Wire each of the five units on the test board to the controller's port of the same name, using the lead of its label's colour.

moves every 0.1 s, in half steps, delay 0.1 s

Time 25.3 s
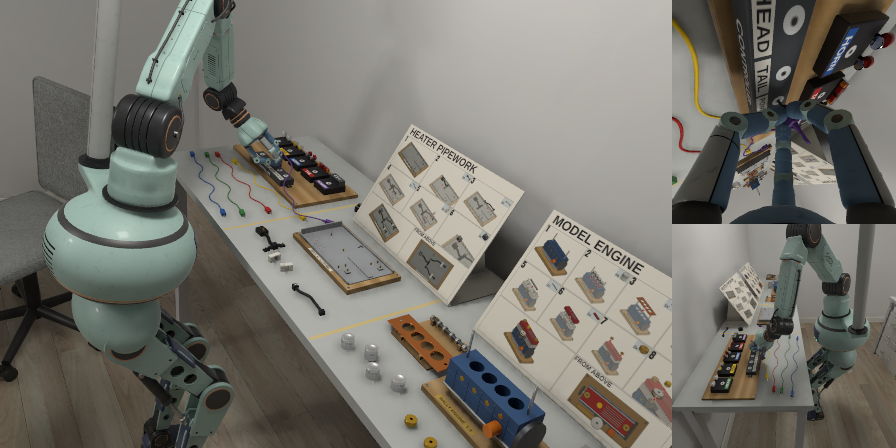C529 R472690676568573491573432506003t500495644i511505646m489505645e429569638

R500502500
hold
hold
R500494500
R500486500
R500484500
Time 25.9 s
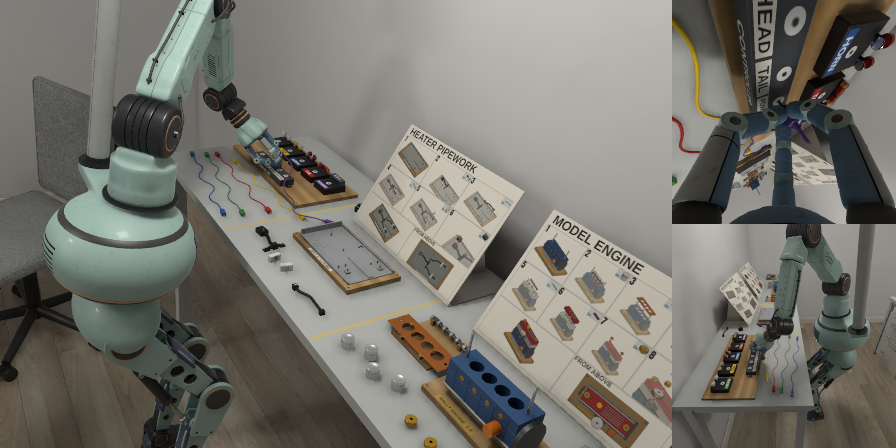C529 R472689676568573491573432506003t500495644i511505646m489505645e429568637

R500486500
hold
hold
hold
R501504498502500501500
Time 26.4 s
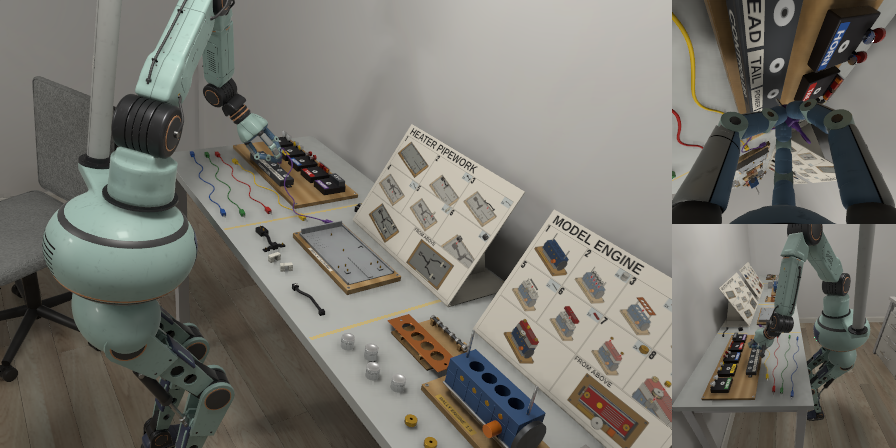C529 R472687676568573491574433506003t500495644i511505646m489505645e429567636

R503508499503500502500
R503510499504500500500
R500510500
R500512500
R500512500
